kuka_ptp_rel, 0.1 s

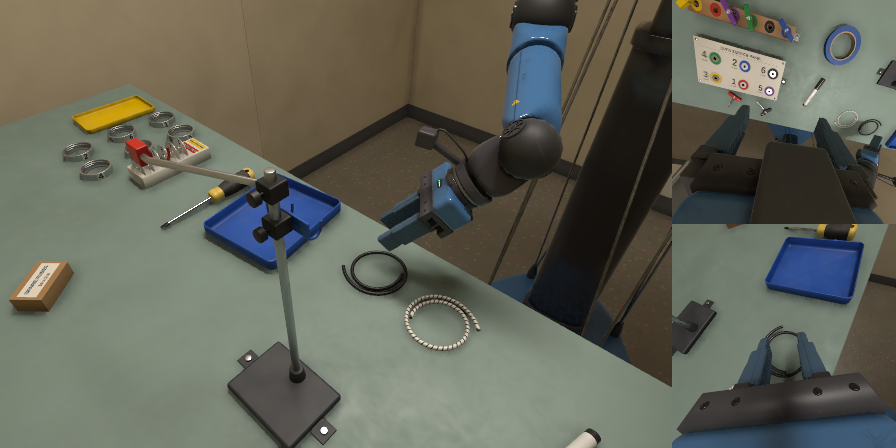R joints -20 1 83 -47 -78 -92, 495 -231 87, 37 -62 -69, -86 -51 0, 37. L joints 0 49 65 0 -114 0, 682 216 332, 0 0 -100, 0 -100 0, 94. Torso joints 830. Camera 930 24 530, -58 -49 -65, -63 78 -1

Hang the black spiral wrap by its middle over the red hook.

R: PTP_REL {A1 -0.50, A2 -0.44, A3 -2.16, A4 -0.49, A5 1.37, A6 2.34}
